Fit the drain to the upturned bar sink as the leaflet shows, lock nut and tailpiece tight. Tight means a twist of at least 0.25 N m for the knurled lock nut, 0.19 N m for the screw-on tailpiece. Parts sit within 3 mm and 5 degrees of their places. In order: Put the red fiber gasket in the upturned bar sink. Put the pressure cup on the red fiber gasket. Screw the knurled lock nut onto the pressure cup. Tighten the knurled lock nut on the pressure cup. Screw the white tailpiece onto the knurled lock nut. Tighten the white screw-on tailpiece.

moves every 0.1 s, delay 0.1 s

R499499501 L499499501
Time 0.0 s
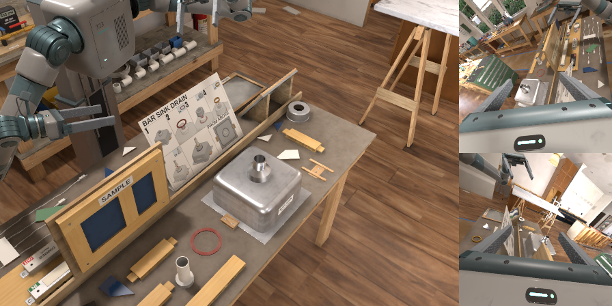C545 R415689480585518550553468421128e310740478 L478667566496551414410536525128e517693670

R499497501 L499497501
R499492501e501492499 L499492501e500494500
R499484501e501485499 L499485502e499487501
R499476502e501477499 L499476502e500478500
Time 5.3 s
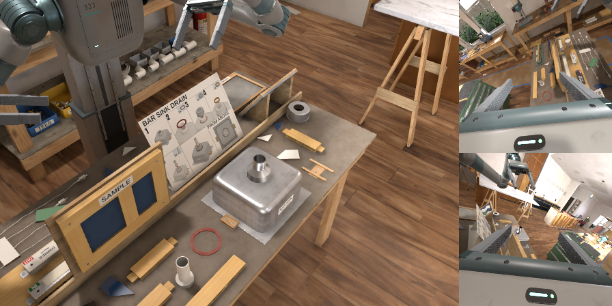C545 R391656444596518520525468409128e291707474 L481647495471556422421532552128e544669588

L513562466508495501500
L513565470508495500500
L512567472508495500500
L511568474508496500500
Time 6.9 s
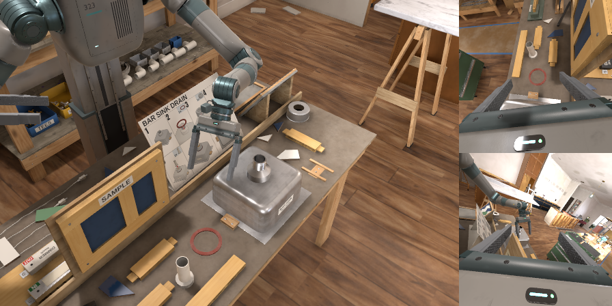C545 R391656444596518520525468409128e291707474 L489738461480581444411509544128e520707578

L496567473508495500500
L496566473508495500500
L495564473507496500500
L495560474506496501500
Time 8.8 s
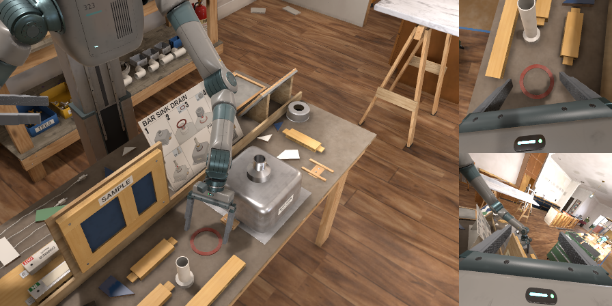C545 R391656444596518521525468409128e291707474 L486787440483589458407500537128e498713553

hold
hold
L499506499
L498513497
L497518496
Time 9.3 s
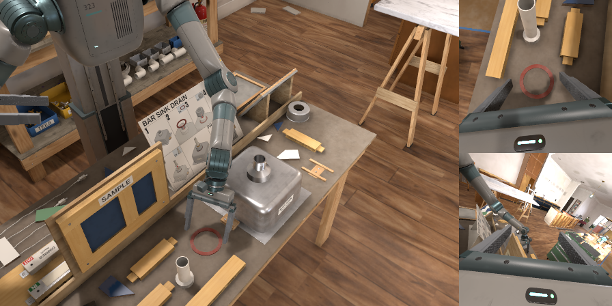C545 R391656444596518521525468409128e291707474 L486787440483589458407500537128e498713553

L497519495
L498516497
L498511498
hold
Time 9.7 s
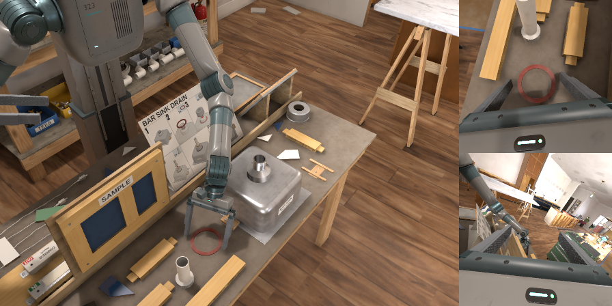C545 R391656443596518520525468409128e291707474 L485794438483589458407500537128e494714550

L500502500
hold
L500499501
hold
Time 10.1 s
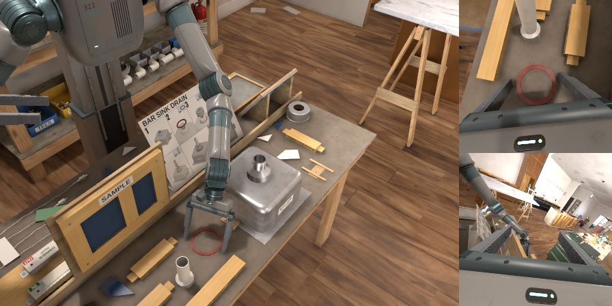C545 R391656444596518521525468409128e291707474 L485795438483589458407500537128e493714549

hold
L500499502500499500474
hold
hold
L500499501500500500500
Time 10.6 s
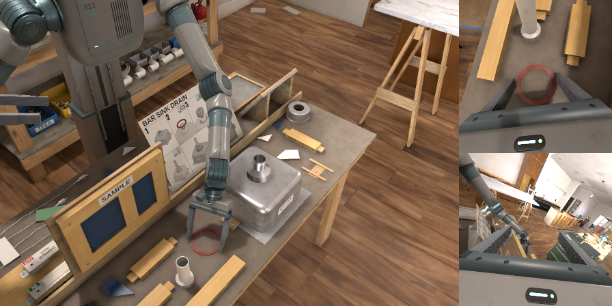C545 R391656444596518521525468409128e291707474 L485795438483589458407500536108e493714549

L500493501e498500499
L500482501500500500493
L500471501
L500463501500500500504
L500464502
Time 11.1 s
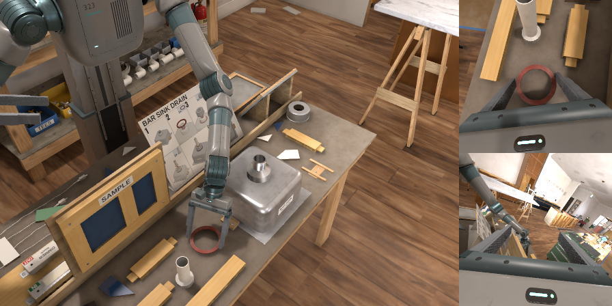C545 R391656444596518521525468409128e291707474 L485790438484589458407500536108e495713550

L500470501
L500481502
L500490501
hold
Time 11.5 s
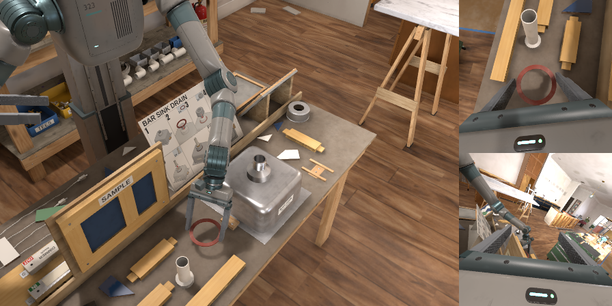C545 R391656444596518521525468409128e291707474 L485781438484589458407500536108e498712551

hold
hold
L504488507500498500500
L509477512500495500500
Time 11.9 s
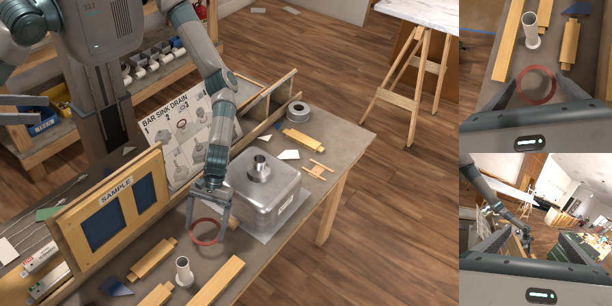C545 R391656444596518521525468409128e291707474 L485780438483589458407500536108e498712551

L516464518499492500500
L520456522499489500500
L524449527499487500500e523498526
L527446530499486500500e523496526
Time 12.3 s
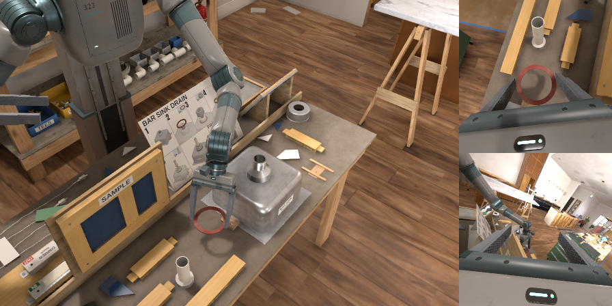C545 R391656444596518521525468409128e291707474 L490769443488589456404500527108e504711557

L530446533499486500500e524495527
L532447535499486500500
L535450538499485500500
L538454541500485500500
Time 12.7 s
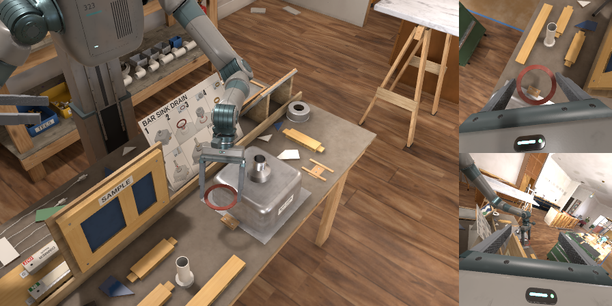C545 R391656444596518521525468409128e291707474 L500751453495588453401501511108e512710567

L541460544500485500500
L543466546499485500500
L545476548499485500500
L546484549499486500500
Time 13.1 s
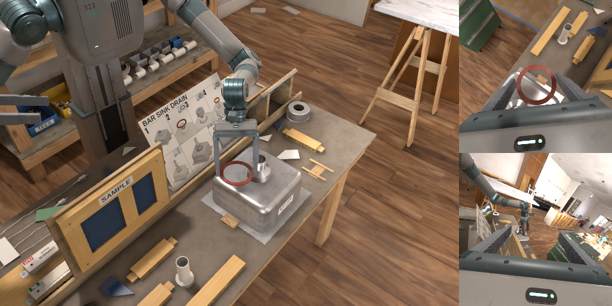C545 R391656444596518521525468409128e291707474 L513739467504588452400501494108e520707578

L543495547499487500500
L539504543500488500500
L531515535500490500500
L523522526500493500500
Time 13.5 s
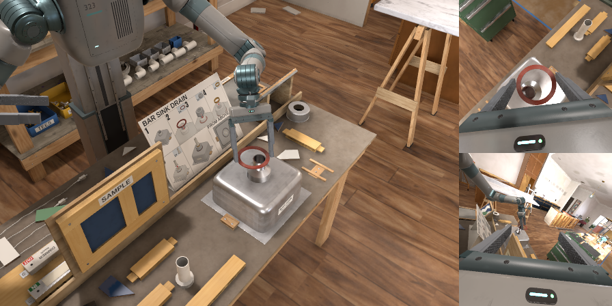C545 R391656444596518521525468409128e291707474 L527737482510587453402500479108e525706593

L514529517e492511520
L508532510500498499500
L503531505
L501527502
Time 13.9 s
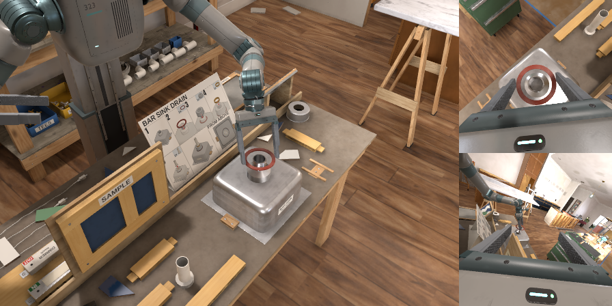C545 R391656444596518521525468409128e291707474 L532748487513587453403501474108e523709602

L500521502
L500514502
L500508501
hold
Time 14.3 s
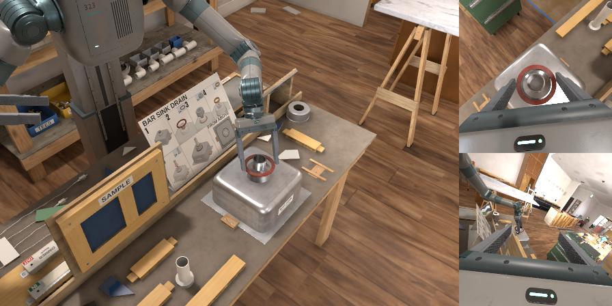C545 R391656444596518521525468409128e291707474 L532754488513587453403501474108e521711603

hold
hold
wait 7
L500501501499499501500
L499503501
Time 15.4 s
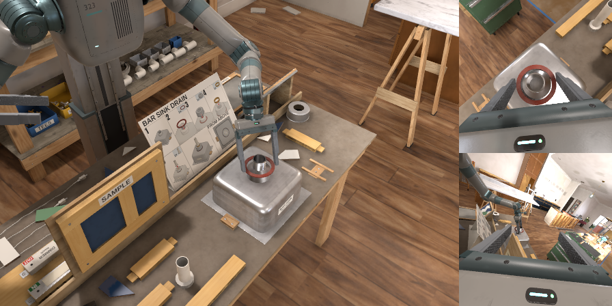C545 R391656444596518521525468409128e291707474 L532755487513587453403501474108e521711603

L499505501
L499506501
L500507501
L500510501
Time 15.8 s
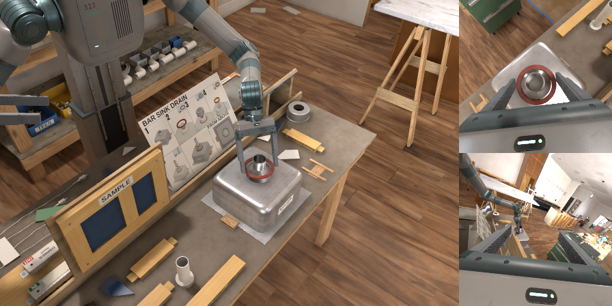C545 R391656444596518521525468409128e291707474 L532756487513587453404500473108e520712603

L500513501
L500516501
L500515501
L500513502
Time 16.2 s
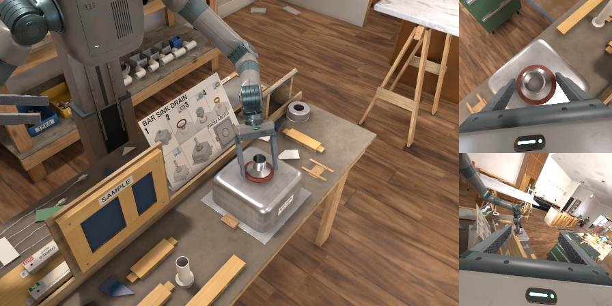C545 R391656444596518521525468409128e291707474 L532761487513587453404500473108e519713603

L500508502
hold
L500501501
hold
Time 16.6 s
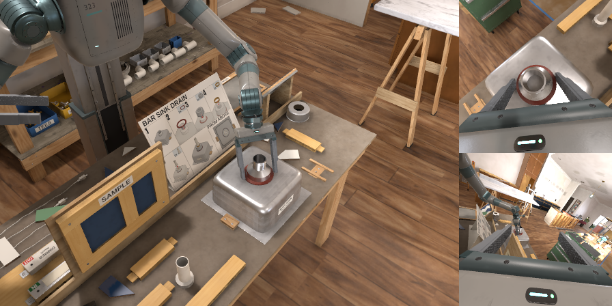C545 R391656444596518521525468409128e291707474 L532764487513587453404500473108e518714604

hold
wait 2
L500499501500500501520
hold
hold
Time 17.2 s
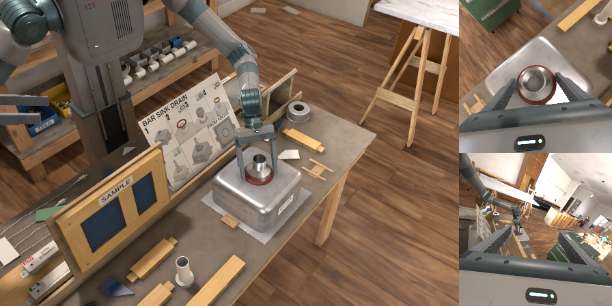C545 R391656444596518521525468409128e291707474 L532764487513587453404500473122e518714604

hold
L500495503
L499488506501498501500
L498478510502496501500
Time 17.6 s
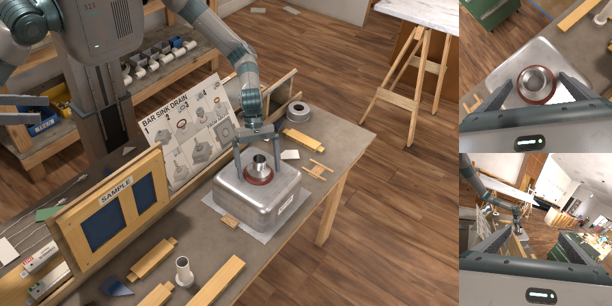C545 R391656444596518521525468409128e291707474 L532763488512587453404499473128e518714604

L498470514503495502500
L498466521504494503500
L500464529505493504500
L502465540506492504500
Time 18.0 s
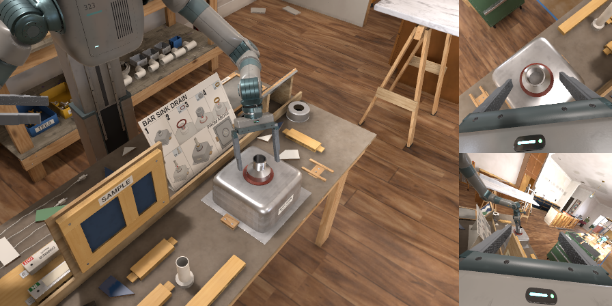C545 R391656444596518521525468409128e291707474 L531754492513589457406498467128e520712605

L505467550506492504500
L509473559506492504500
L514480565506492504500
L520488568506493504500
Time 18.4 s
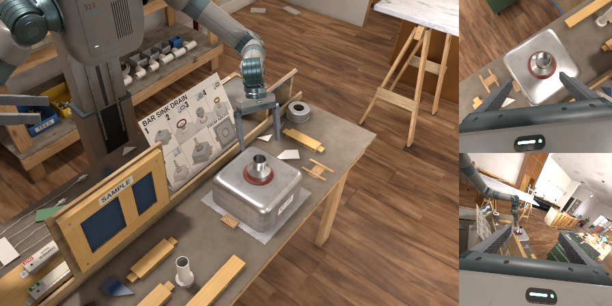C545 R391656444596518521525468409128e291707474 L533744508513592464409496458128e525707613

L525497568506493504500
L529504566506492504500
L533510565506492504500
L535513565506492504500
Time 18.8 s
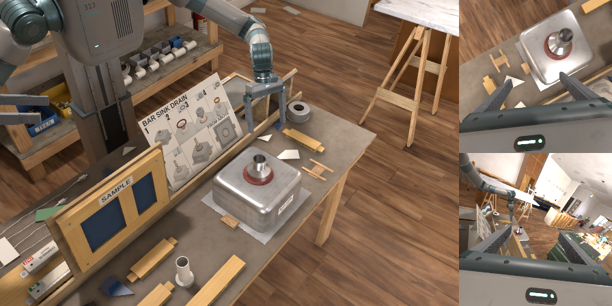C545 R391656444596518521525468409128e291707474 L542743530512595471413495450128e527699630

L537515565506492504500
L537515564506492504500
L537515564506492504500
L537515564506492503500e496476533
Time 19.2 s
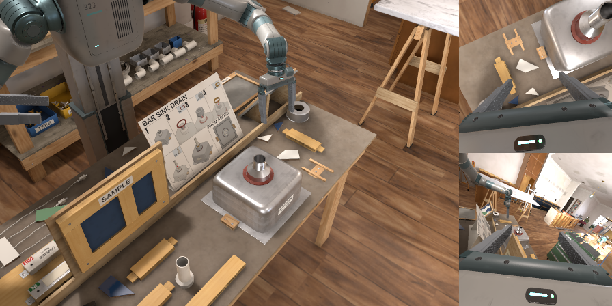C545 R391656444596518521525468409128e291707474 L554748551509597478418495442128e527690646

L537516564506492503500
L536517564506492503500
L535518564506492503500
L533521563506492503500
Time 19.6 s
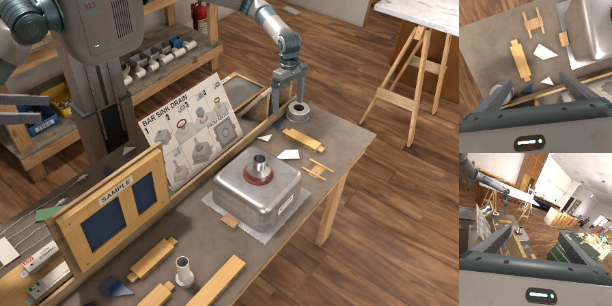C545 R391656444596518521525468409128e291707474 L566754572506599485424495435128e526682657

L531524563506492503500
L529528563506492503500
L527530562506492503500
L524532558506493503500
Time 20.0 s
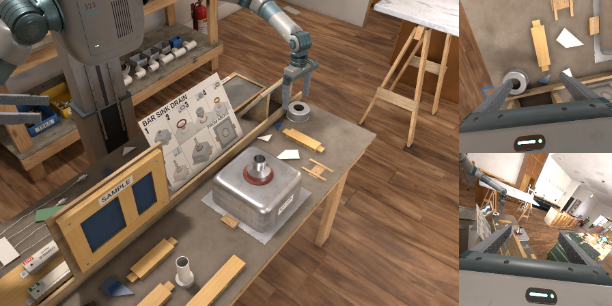C545 R392656444596518521525468409128e291707474 L577763593503600492431497428128e525676663

L521533553506494503500
L516532543504495502500
L512528532503496501500
L507523521502497500500
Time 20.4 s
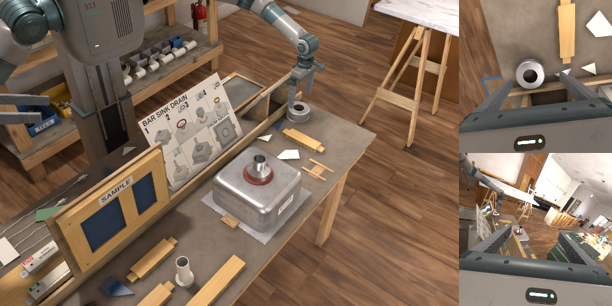C545 R392656444596518521525468409128e291707474 L584774609500600498436498423128e524678664

L503517511
L501511505
L500505502501500500500
hold
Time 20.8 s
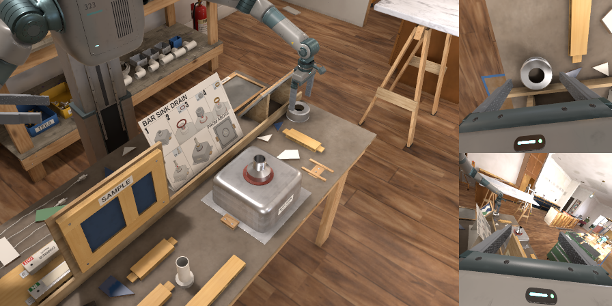C545 R392656444596518521525468409128e291707474 L586779613500600499438499422128e523681662

hold
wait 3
L499499499
L498499499
L498499499
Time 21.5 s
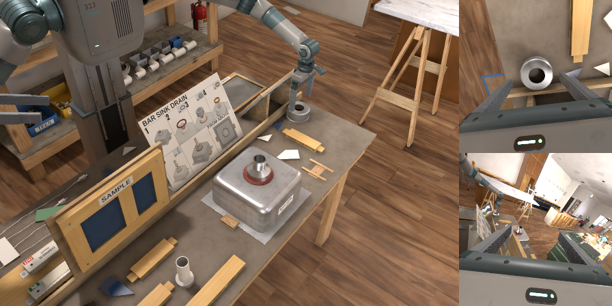C545 R392656444596518521525468409128e291707474 L586780613499600500437499422128e523681662

hold
hold
L499506500
L499513499
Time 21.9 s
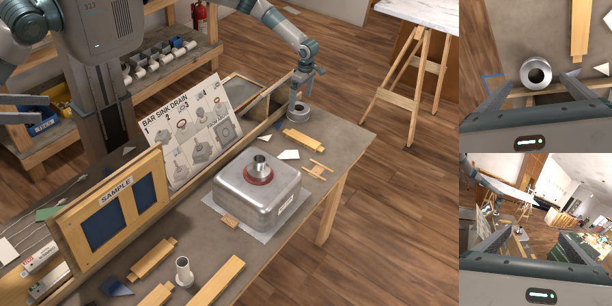C545 R392656444596518521525468409128e291707474 L585780613499600500437499422128e523682662

L498520498
L499524498500500499500
L498524499
L498523499
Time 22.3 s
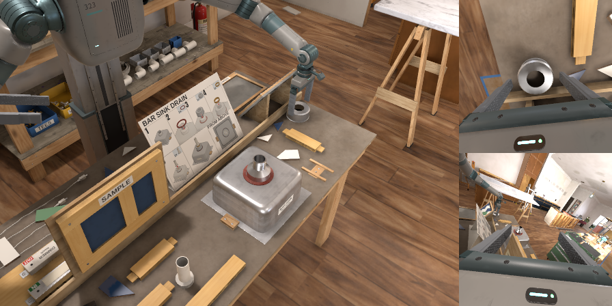C545 R392656444596518520525468409128e291707474 L585787612499600500437499422128e522685659

L498518500
L499514500
L500510501
L499507500
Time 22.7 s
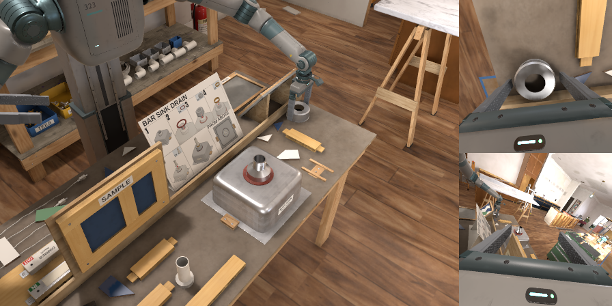C545 R392656444596518521525468409128e291707474 L585793612500600500437500422128e521690656

hold
hold
hold
L499499501500500500460
L499499501500500500460
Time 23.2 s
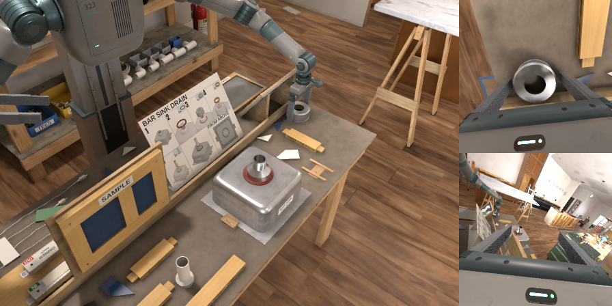C545 R392656444596518521525468409128e291707474 L585794612500600500437500422128e521691656

L500499501500500500460
L500499500500500500490
L500497500500500500490
L499488500500500500490
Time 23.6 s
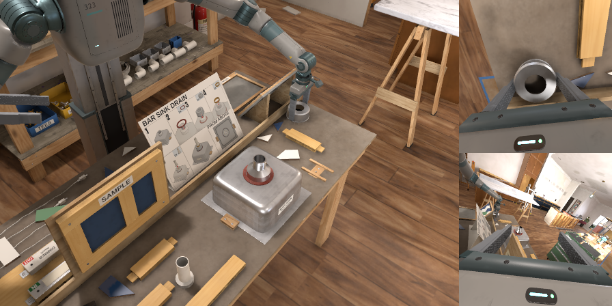C545 R392656444596518521525468409128e291707474 L585794612500600500437500422102e521691656

L499476500
L499466501e502483513
L498462501501500500500
L499467501
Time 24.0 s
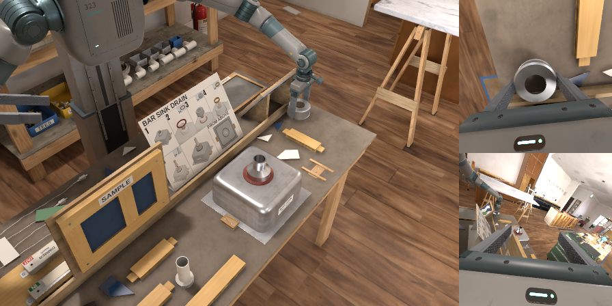C545 R392656444596518521525468409128e291707474 L585789612500600500437500422102e522687658

L499475500
L499485500
hold
hold
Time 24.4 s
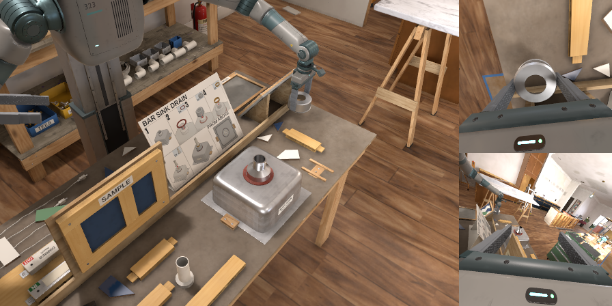C545 R392656444596518521525468409128e291707474 L585780612500600501437501422102e523682661

hold
hold
L496493490500502500500
L492487478500504500500
L487480464500506500500
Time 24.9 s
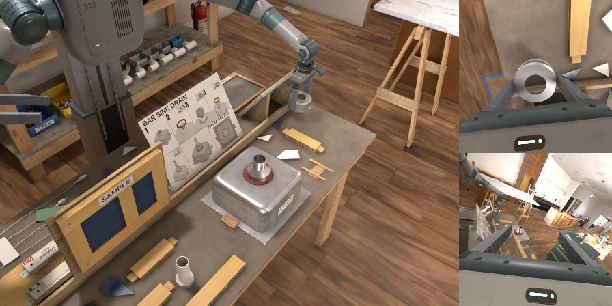C545 R392656444596518521525468409128e291707474 L585779611500600501437501422102e523682661

L483475455499507500500
L480471447499509500500
L478469442499510500500
L477468440500510500500
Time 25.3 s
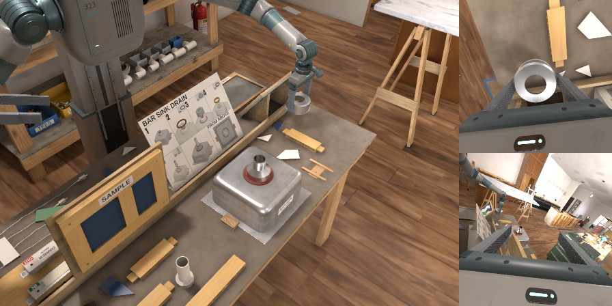C545 R392656444596518520525468409128e291707474 L580772598500600500431500427102e525682658

L476467439500510501500
L475467440500510501500
L474467439499510500500
L472468440500510500500
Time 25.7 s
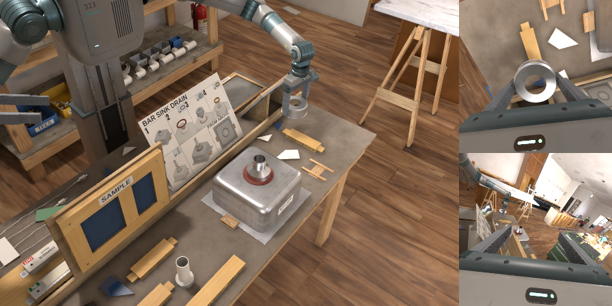C545 R392656444596518520525468409128e291707474 L573762578500600500423500436102e528685649

L472468440500510500500e509516456
L471470440500510500500
L470471440499510501500
L470472439499511500500e512504448
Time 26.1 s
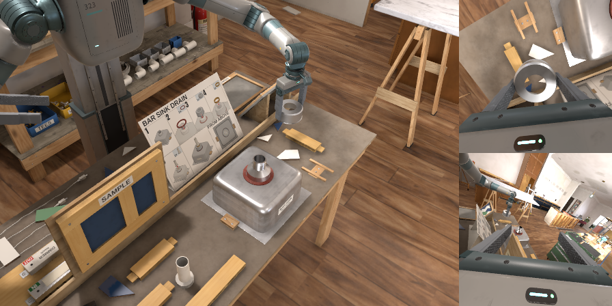C545 R392656444596518521525468409128e291707474 L564752557500600500416501445102e531690636

L469473439500511500500e517491448
L468475439500511500500e518484447
L468476439500510501500e517480446
L468478439499510501500e515479445
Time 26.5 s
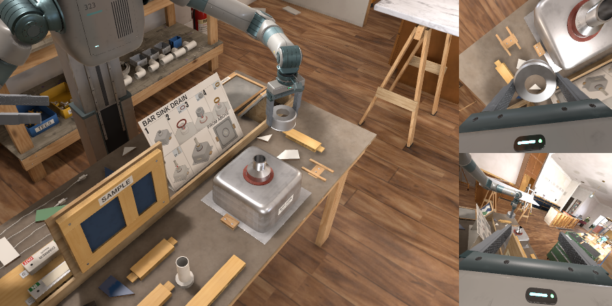C545 R392656444596518520525468409128e291707474 L554743537501600501410501456102e536689619

L468479439499510500500e511481442
L468483438499510500500e505486440
L469487438499510500500e502485437
L470494440499510500500e498488440
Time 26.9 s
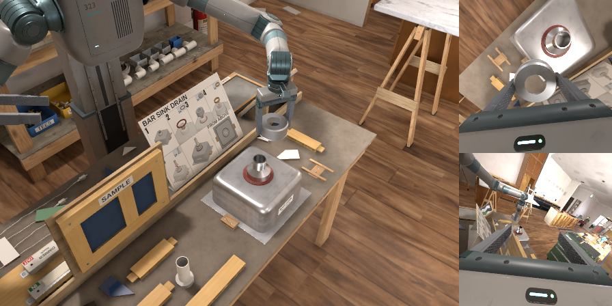C545 R391656444596518520525468409128e291707474 L543737516500600500406500467102e540683600

L473501444499509500500
L478510453499507500500
L483518464499506500500
L489526477
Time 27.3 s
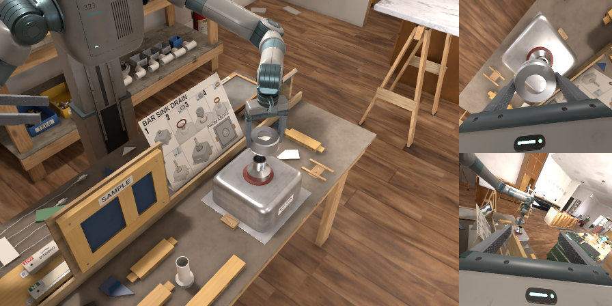C545 R391656443596518520525468409128e291707474 L534737497500600500403500476102e538680581

L493531487
L497531495
L499528499
L500521501
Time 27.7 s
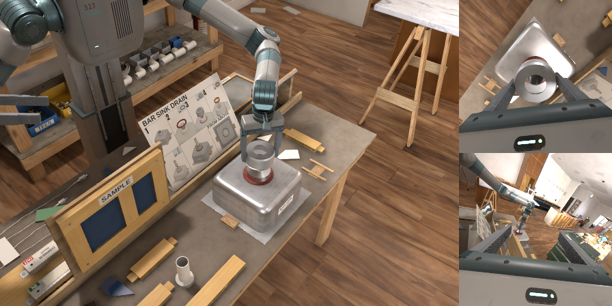C545 R391656444596518521525468409128e291707474 L531746490500600500402500480102e535684576

L500515502
L499508502
L499503501
L500501501
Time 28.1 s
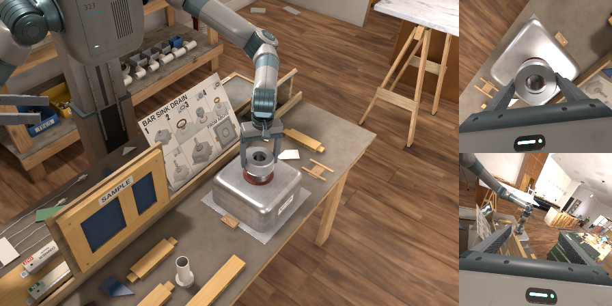C545 R391656444596518521525468409128e291707474 L531752490500600500402500480102e534687576

hold
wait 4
L500499502
L501499503
hold
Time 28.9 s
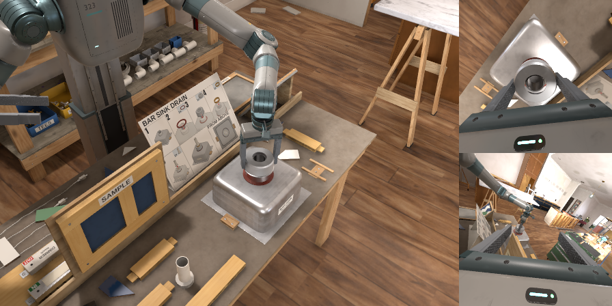C545 R391656444596518521525468409128e291707474 L531753490500600500402500480102e534687576

hold
hold
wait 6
L500500501501501500500
L499503500
